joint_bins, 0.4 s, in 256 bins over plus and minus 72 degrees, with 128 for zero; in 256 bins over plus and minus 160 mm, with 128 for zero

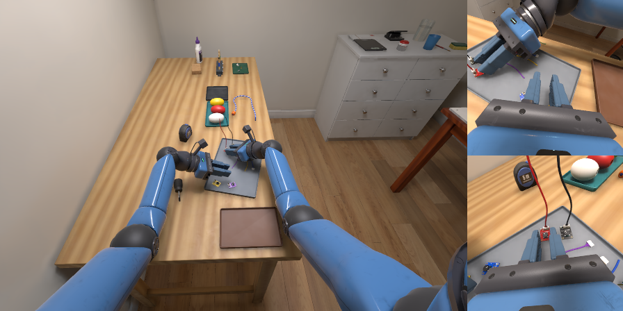R joints 4 40 49 51 -52 115, 798 -128 26, 64 57 -52, 66 -75 0, 21. L joints -11 43 46 61 -80 94, 663 -88 55, 0 -88 -48, -100 0 0, 22. Torso joints 580. Camera 110 -14 707, 69 -13 -72, -18 -98 0

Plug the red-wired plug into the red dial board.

128 128 126 128 130 128 0 128 128 128 128 128 128 59 128
